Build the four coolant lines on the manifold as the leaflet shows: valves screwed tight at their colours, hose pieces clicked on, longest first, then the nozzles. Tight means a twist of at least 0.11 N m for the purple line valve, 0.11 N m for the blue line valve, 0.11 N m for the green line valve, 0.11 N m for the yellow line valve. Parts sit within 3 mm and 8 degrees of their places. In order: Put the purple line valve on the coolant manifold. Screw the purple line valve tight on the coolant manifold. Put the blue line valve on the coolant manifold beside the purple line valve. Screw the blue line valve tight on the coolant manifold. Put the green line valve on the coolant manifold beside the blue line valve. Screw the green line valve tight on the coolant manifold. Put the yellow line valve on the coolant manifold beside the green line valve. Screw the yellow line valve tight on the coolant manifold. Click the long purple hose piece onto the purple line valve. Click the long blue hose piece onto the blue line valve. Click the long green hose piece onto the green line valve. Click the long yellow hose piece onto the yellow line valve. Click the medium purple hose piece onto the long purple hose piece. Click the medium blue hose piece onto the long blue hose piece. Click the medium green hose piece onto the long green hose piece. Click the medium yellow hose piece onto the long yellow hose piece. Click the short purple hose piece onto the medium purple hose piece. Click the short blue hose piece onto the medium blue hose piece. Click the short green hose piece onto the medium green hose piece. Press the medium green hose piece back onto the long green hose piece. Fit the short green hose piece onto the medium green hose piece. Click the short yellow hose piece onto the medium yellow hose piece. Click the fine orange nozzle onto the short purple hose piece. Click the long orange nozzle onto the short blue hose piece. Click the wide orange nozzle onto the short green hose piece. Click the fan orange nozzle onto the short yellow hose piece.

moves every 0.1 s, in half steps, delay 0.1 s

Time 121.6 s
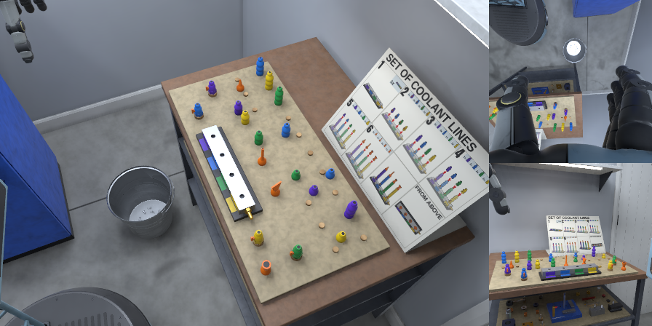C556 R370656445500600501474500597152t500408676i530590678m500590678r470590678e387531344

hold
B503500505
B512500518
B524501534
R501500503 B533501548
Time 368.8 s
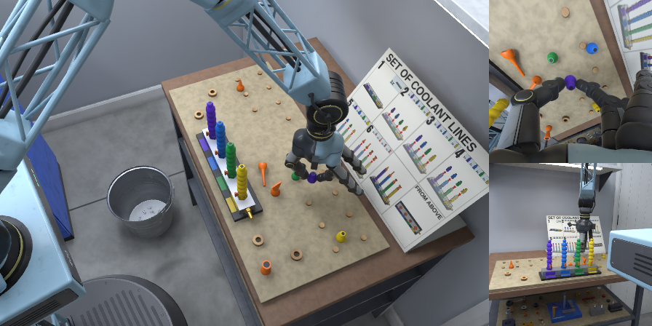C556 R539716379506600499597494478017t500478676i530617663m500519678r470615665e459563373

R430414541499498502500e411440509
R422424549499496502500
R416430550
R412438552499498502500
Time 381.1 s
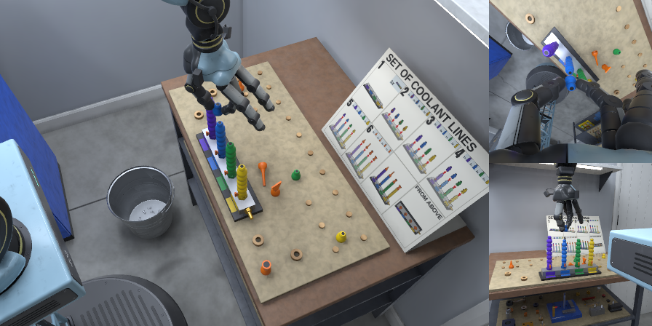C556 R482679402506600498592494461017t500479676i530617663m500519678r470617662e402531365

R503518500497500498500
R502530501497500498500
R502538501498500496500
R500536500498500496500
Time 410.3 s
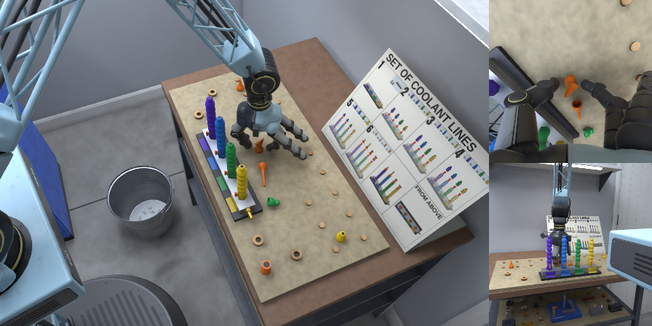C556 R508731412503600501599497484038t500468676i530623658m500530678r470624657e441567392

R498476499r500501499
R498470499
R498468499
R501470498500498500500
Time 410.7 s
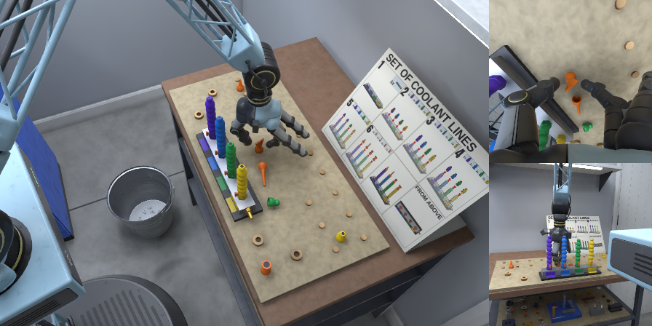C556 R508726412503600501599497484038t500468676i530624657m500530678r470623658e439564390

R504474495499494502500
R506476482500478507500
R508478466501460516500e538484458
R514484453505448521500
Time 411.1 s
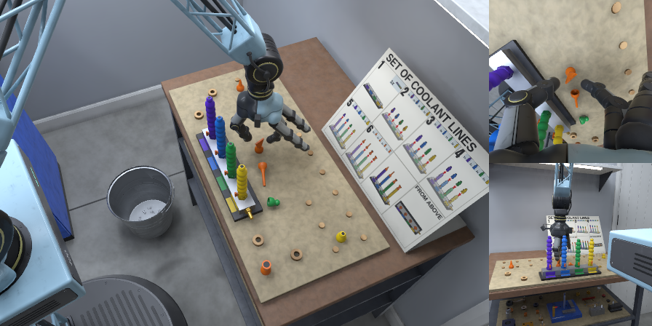C556 R508720410501600501600499491038t500468676i530624657m500530678r470623658e439560387

R515488449506442522500
R515492446508440523500
R516494445512440524500
R516498445515440526500
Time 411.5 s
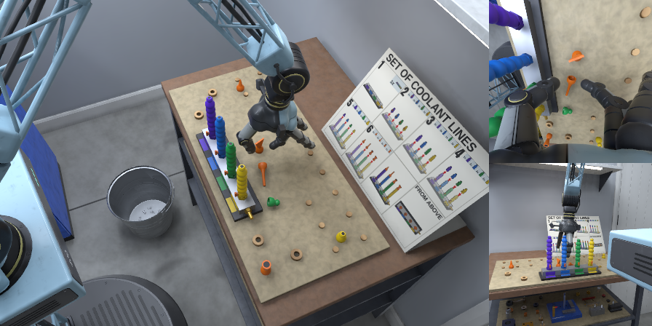C556 R510717400485599502593514533038t500468676i530624657m500530678r470623658e452558374

R517500443518438526500
R516502442521438528500
R517504440526436529500e577540440
R520508435530434530500
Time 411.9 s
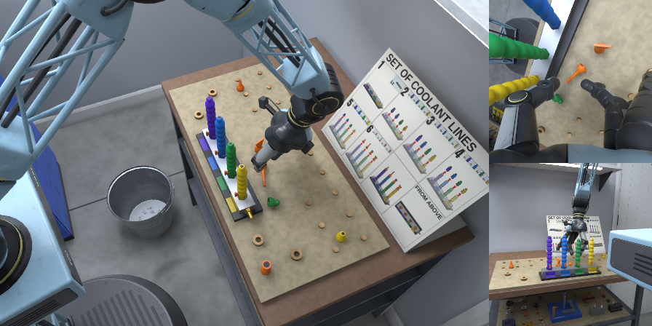C556 R513717388465594503564522574038t500468676i530624657m500530678r470623658e468562360

R519510437532438531500
R517510443531446528500
R512512454529456524500
R507514463525466521500
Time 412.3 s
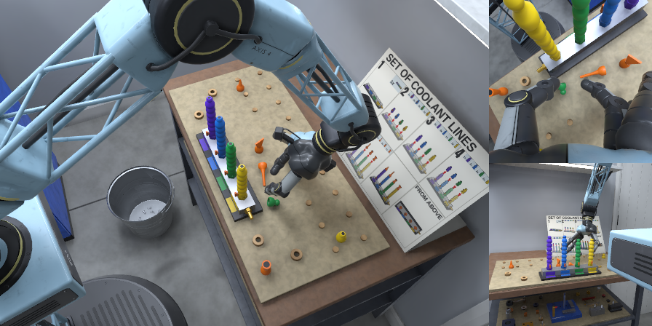C556 R517719374445583502518510598038t500468676i530624657m500530678r470623658e484573347

R507516473517476515500
R505516484511486508500
R500512493506492505500
hold
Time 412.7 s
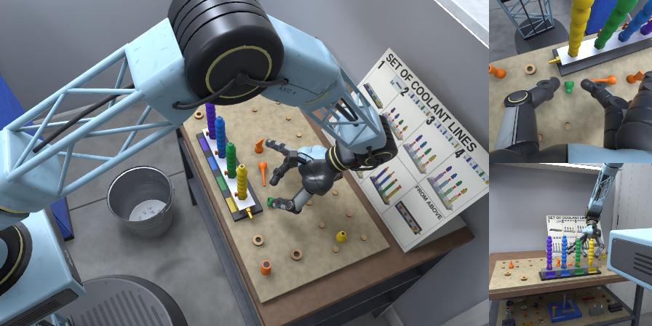C556 R518722368435576502498496600038t500468676i530624657m500530678r470623658e491581340

hold
hold
R497506500500504500500
R493516500499508502500
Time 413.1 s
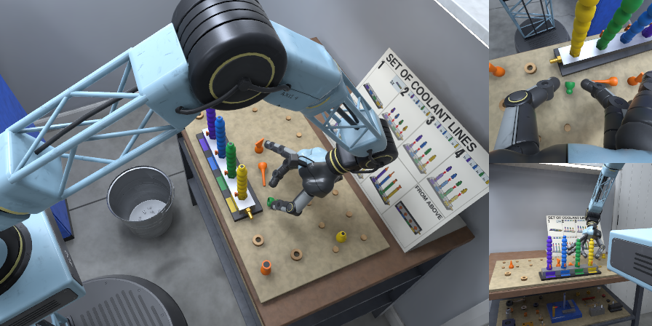C556 R518722368434575501497495600038t500468676i530624657m500530678r470623658e492582340

R493528500499508502500
R494538501502506501500
R496538502502504501500
R497532500
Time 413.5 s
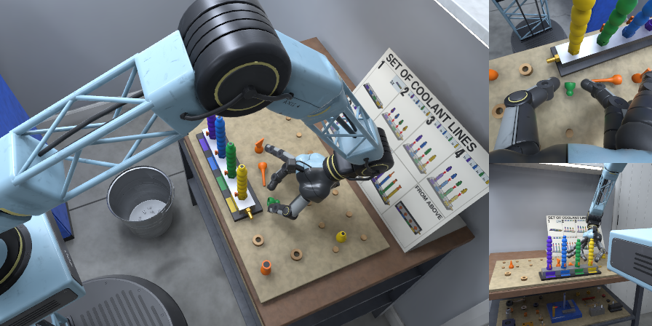C556 R516728368434575505502495600038t500468676i530624657m500530678r470623658e494586339

R498522499
R500514500
R502506501
hold
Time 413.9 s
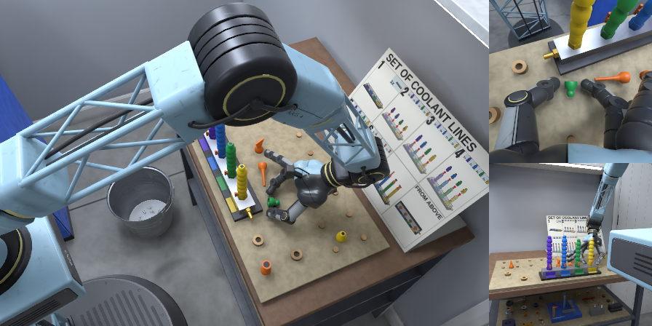C556 R516733368433574505503496600038t500468676i530624657m500530678r470623658e496590339

hold
R500504500
R500502500
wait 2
Rt500504500m500496500
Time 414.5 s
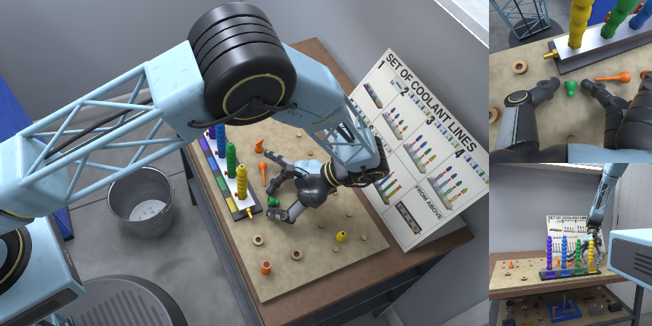C556 R516733368433574505503496600038t500468676i530624657m500530678r470623658e496589339

Rt500507500m500492500
R502502501t500511500m500489500
Rt500513500m500489500
R500502503t500513499m500494499
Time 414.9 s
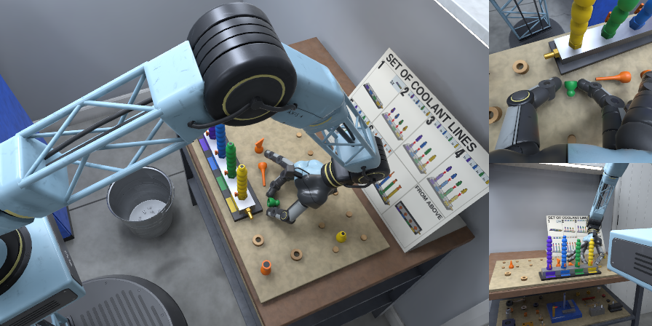C556 R516733368433574505503496600025t500473677i530624657m500521679r470623658e496589339

Rt500503499m500498499
Rt500504497i500498501m500493497r500500499
Rt500506496i500494505m500487495r500497503
Rt500509496i500492506m500486495r500493506
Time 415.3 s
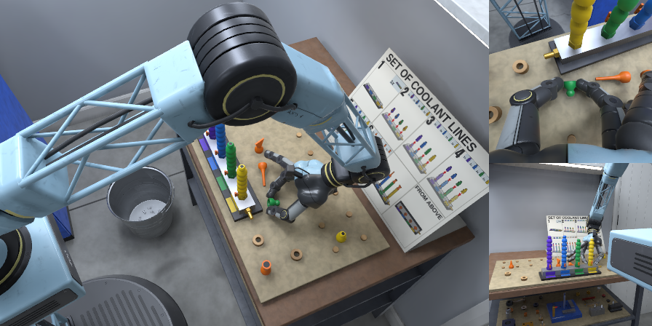C556 R516733368433574505503496600020t500475676i530623658m500519678r470622660e496589339

Rt500510497i500492506m500488496r500492506
R500498503i500492506m500489496r500491507
R500492503i500492505r500493505e495494506
R500484500t500508498i500492505m500490497r500493505
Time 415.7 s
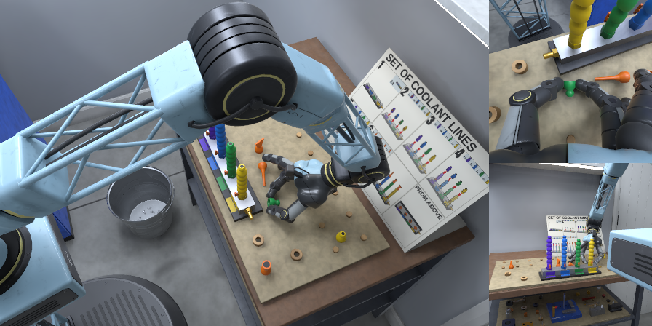C556 R516733368433574505503496600019t500476676i530613666m500518678r470613667e496589339

R500478500t500505499i500492505m500494498r500497502
R498476499t500504499m500495498r500500499
R498476499m500494498r500504497
R500478500i500500501r500502499
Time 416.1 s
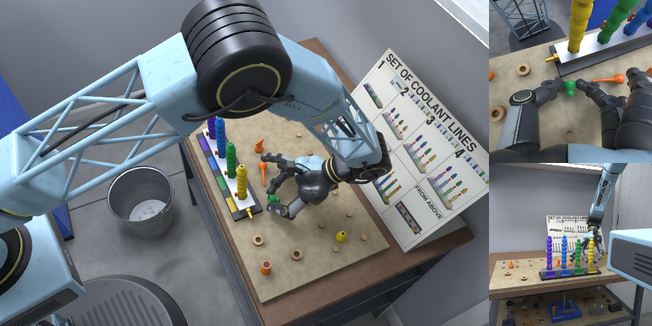C556 R516728368434575505503495600020t500476676i530605671m500519678r470608670e494586339

Ri500502499r500498501
Rr500499500
Rr500502498
Ri500501499r500499500
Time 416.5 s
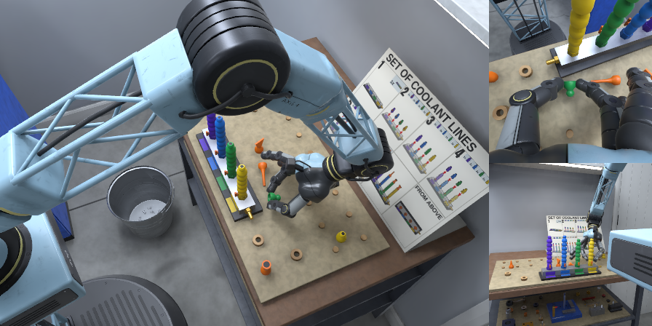C556 R516726368434575505503495600020t500476676i530606671m500519678r470609669e493584339

R500494500
R500482500
R500472500492504497500
R502468501478514493500
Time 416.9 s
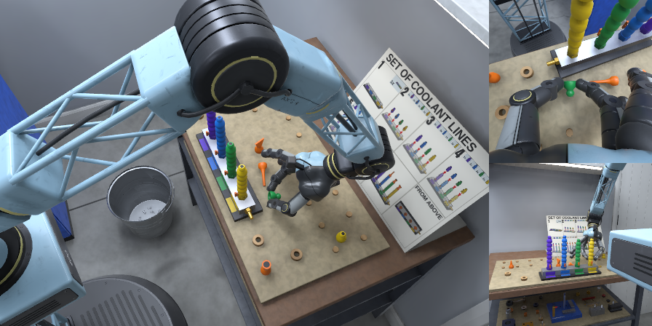C556 R516723368434575505503496600020t500476676i530606670m500519678r470608669e492583339

R504476505460528490500m500493498
R504488508443540483500t500506498i500499501m500492497r500498502
R505496506435548477500t500507498i500495503m500490497r500494503
R504500508435550474500i500493504m500489496r500492504
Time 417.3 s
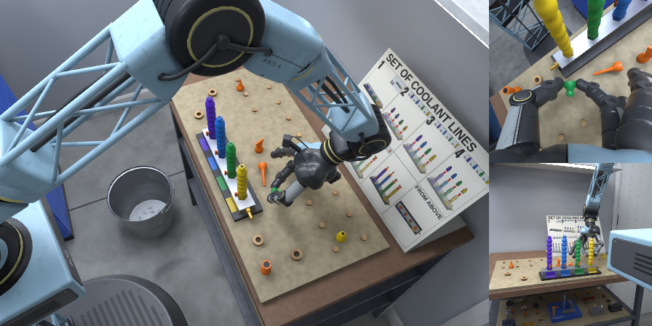C556 R517719369442581494528527592019t500476676i530606670m500519678r470607670e485577348

R507502508436550473500t500508497i500492504m500488495r500493504e443500602
R507504508437550468500i500494503m500487495r500494503
R506506509439548465500i500495502
R505508506441550462500m500488496r500496502
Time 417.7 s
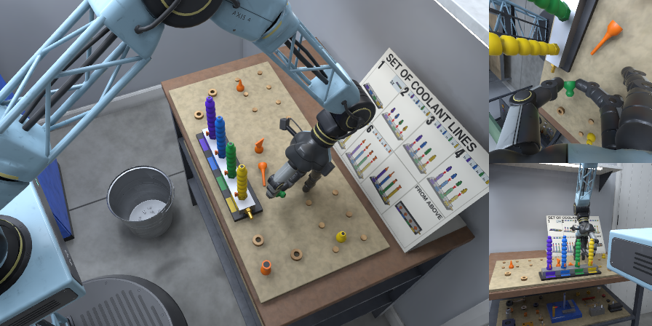C556 R519720370454585474567552553019t500476676i530598675m500518678r470598675e474576369

R507510508442552457500i500498501
R507512508443552453500
R505518506444550451500e430568605
R506520505448548452500e433578597
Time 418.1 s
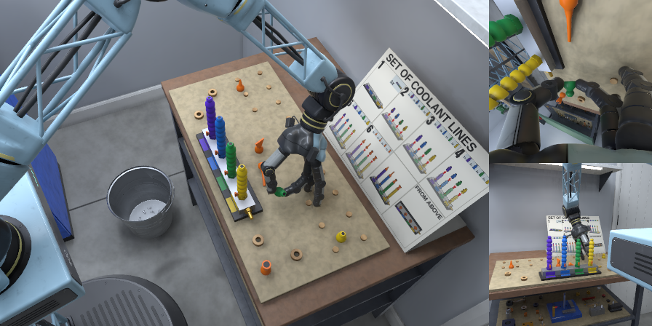C556 R521722371468583455593536500019t500476676i530594676m500518678r470595676e461583389

R507518508454542454500e442578582
R505520504464536458500e451572566
R505524504471528466500
R503524502481516476500
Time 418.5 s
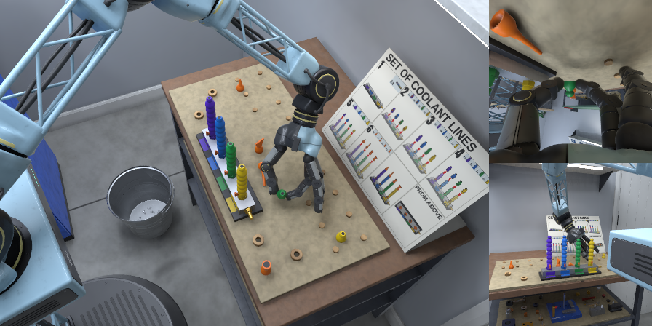C556 R523725371477576439593499464019t500476676i530595676m500518678r470595676e449599407

R502522501491506488500
R500516500
Rt500507498m500489496
R498502499t500505499i500501499m500493498r500501499
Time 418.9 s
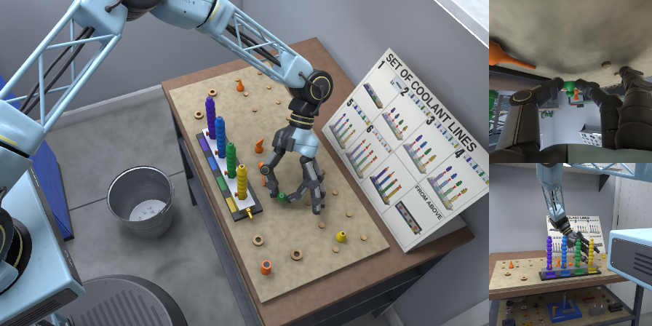C556 R523729372480573435591490460019t500476676i530595676m500518678r470595676e446607411

Rt500504499i500506497m500494498r500505497
Ri500508496r500508496
R502502501i500508496r500509496
R502506501i500506497r500507497
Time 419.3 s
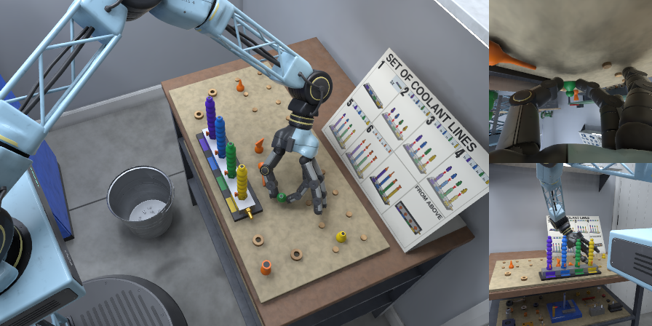C556 R523730372480573435591490460020t500476676i530602673m500519678r470602673e446607411

R502510501
R500510500i500503498r500502499
R500508500
hold
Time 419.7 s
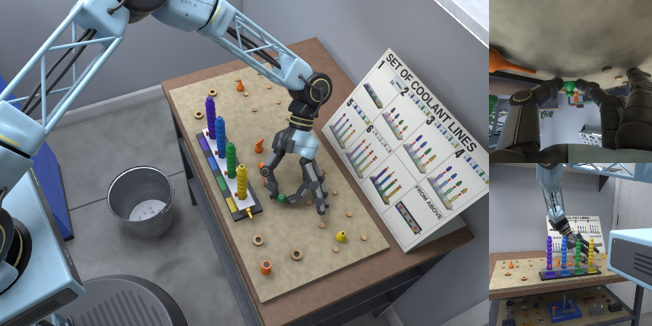C556 R523732372480573435591490460020t500476676i530606670m500519678r470607671e446608412

hold
hold
R501504498i500501500r500501499
R501508498
hold
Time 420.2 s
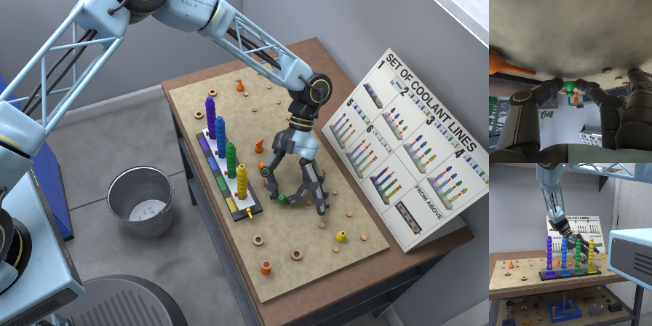C556 R523732372480573435591490460019t500476676i530607670m500519678r470607670e446609412

Ri500498501m500492498r500499500
Rt500506498i500496502m500491497r500496502
Ri500494503m500490496r500494503
R500506500t500505499m500492497
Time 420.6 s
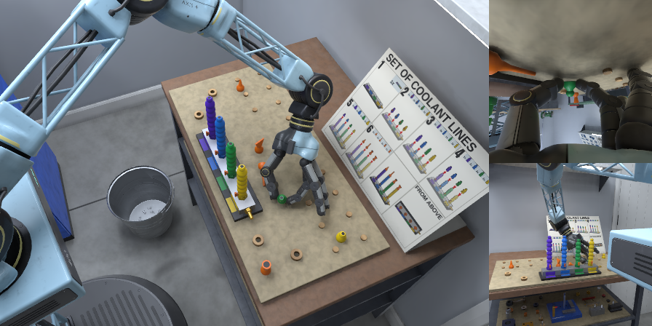C556 R523732372479573435591490460019t500476676i530606671m500519678r470606671e447609411

Rt500502500i500501500m500497500r500501500
Rt500499500i500504498m500501500r500504498
hold
Rt500498500m500500499
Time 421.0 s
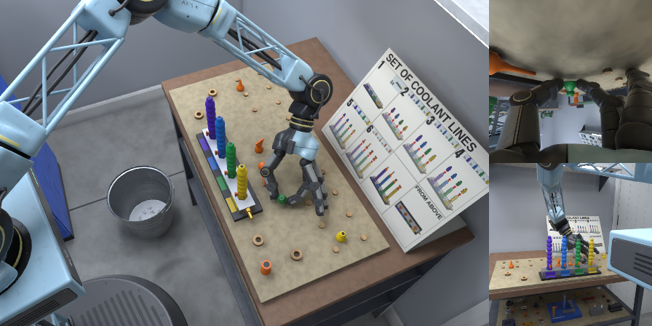C556 R523732372479573435591490460021t500476676i530605671m500520679r470604672e447609411

Rm500500499
R500506500t500495501m500503500
Rt500491501i500506496m500508500r500506496
Rt500488501i500512492m500509500r500512492
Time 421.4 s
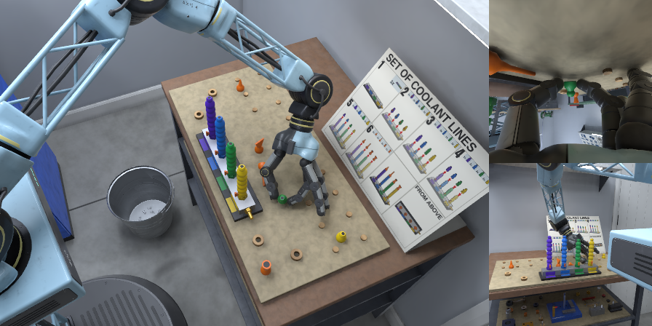C556 R523732372479573435591490460023t500475675i530606670m500522678r470606670e447609411

Rt500487501i500513491m500506500r500514491
Rt500486501i500511492m500502500r500511491
Rt500486502i500507494r500507494
Rt500486502
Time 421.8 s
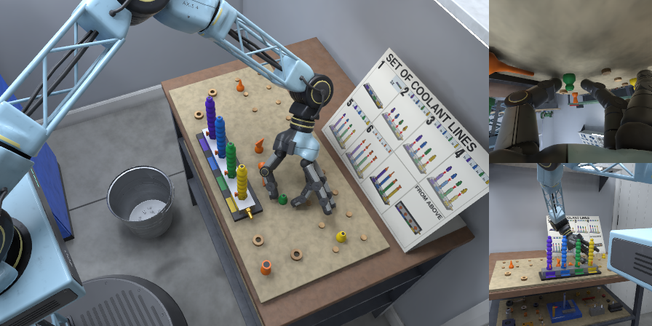C556 R524732371480573435591490460035t500471674i530620661m500530678r470620661e447609411

R496502505i500502498r500503498
R497500508t500487503i500505496
R501494513
R503486517i500502498
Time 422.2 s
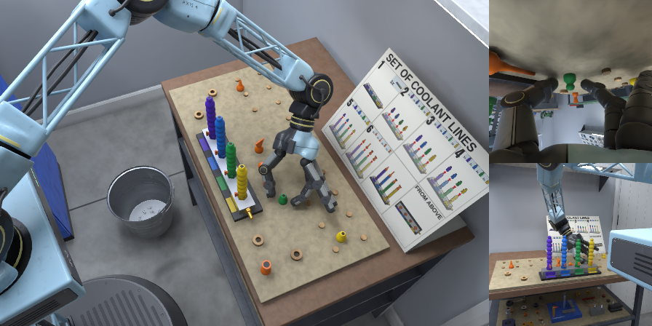C556 R524732372480573435591490460042t500464675i530622659m500530678r470625657e447609411

R506478519t500500501
R506474519t500508499
R503474510503500500500t500511499
R500476500510500497500e488468496
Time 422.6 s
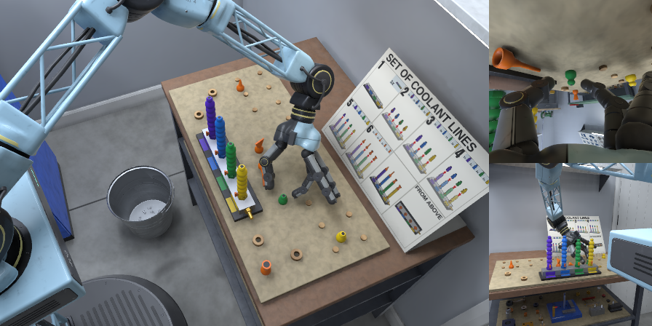C556 R525728376480573435591490460047t500459677i530624657m500530678r470625657e446607411

R497478488528502489500e468442496
R493482480546502482500e454418491
R489486474555500476500e458404479
R490490473558500475500e476400462
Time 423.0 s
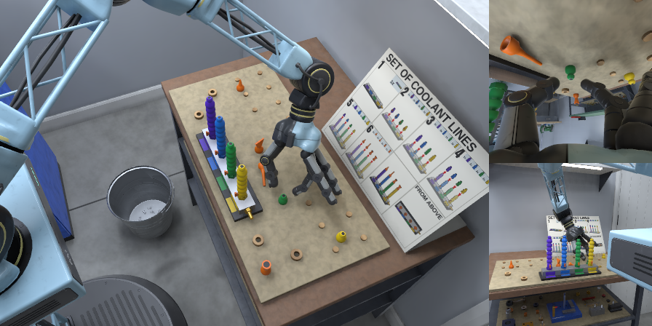C556 R524724375485586451590491458039t500468676i530624657m500530678r470625657e440595410

R493494475554502478500e502398440
R495498476546502482500e530396415
R496502482533500485500e540412412
R497504488523500489500e537438426
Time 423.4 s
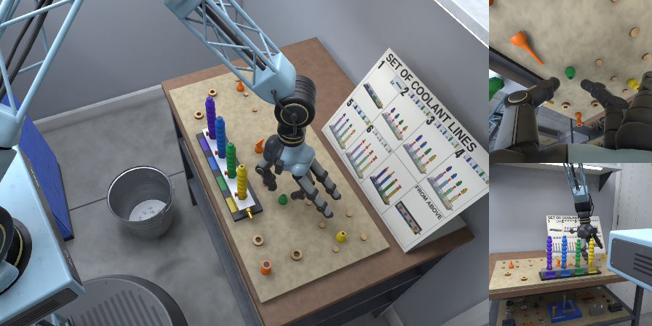C556 R522723370500599487589494454038t500468676i530624657m500530678r470625657e440574398

R496504495e524466453
R498502499504502498500e511486481
Re504496495
hold
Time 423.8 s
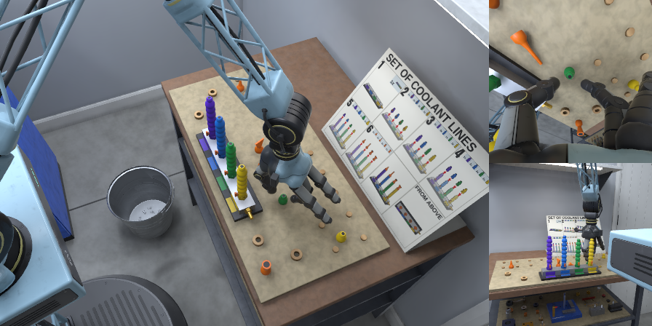C556 R522724369505600497588494454038t500468676i530624657m500530678r470624657e445565388

hold
R500504503
R502512507
R502524507
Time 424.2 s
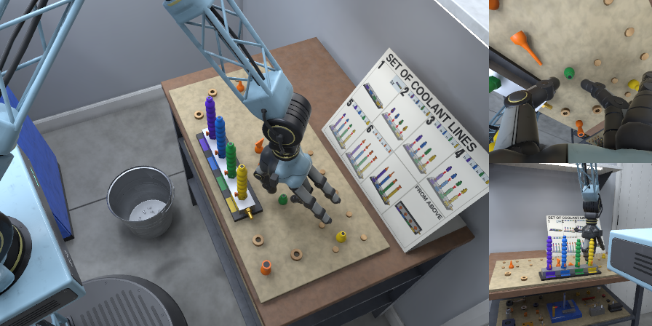C556 R522724369506600497588494453038t500468676i530624657m500530678r470624657e445565388

R502534504
R502534501
R500526500
R500514500
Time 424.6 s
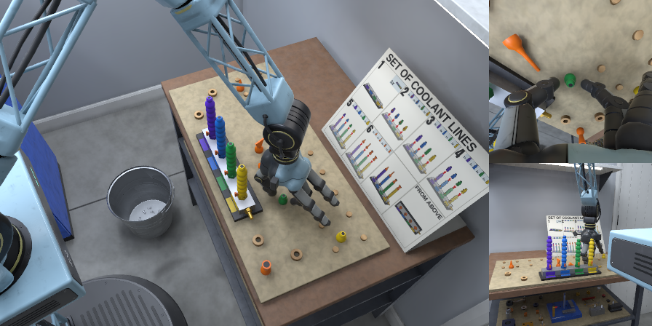C556 R522731370505600497588494453038t500468676i530624657m500530678r470624657e449570389

hold
R500502500
hold
Rt500501500m500499500
Rt500504500m500495500
Rt500508500m500492500
